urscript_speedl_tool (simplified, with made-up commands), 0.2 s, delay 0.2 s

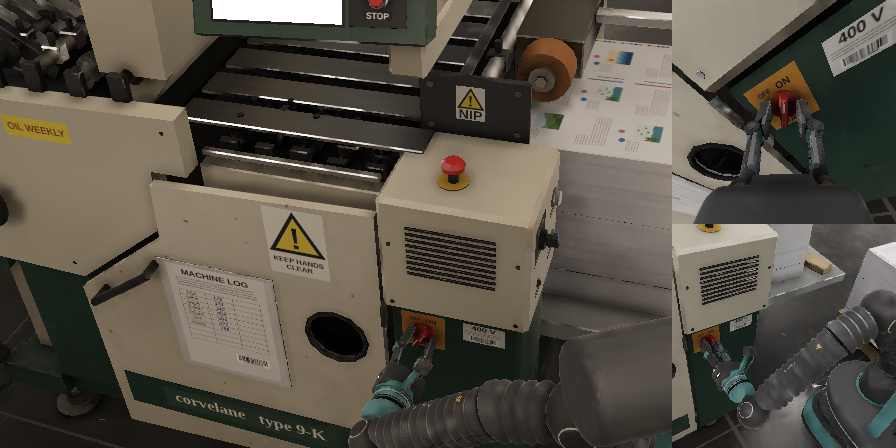R 36 1203 1157, 37 0 93, 80 50 -33, 32. Camera 1850, -6 62 78, 100 9 0

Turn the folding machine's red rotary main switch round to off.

speedl(in_tool([0.002, -0.003, 0.002, 0.04, -0.02, 0.00]), a=5)
rq_move(255)
